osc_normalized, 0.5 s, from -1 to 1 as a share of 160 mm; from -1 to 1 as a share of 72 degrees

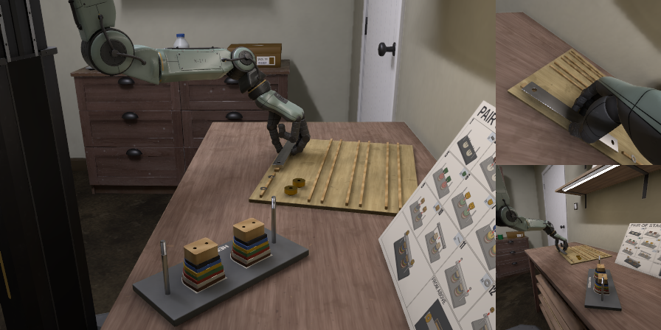R 483 313 29, 0 0 -100, 100 1 0, 22, tips 20 35 148, 31 76 150, 8 77 149, -13 48 74. Base. Camera 737 -925 452, -27 90 -35, 96 28 -2

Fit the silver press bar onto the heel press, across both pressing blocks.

[0.005, -0.014, 0.105, 0.000, 0.000, 0.000, 0.87, 0.005, 0.007, -0.002, 0.000, 0.000, 0.000, 0.000, 0.000, 0.000, 0.000, 0.012, -0.025, 0.000, 0.000, 0.000]
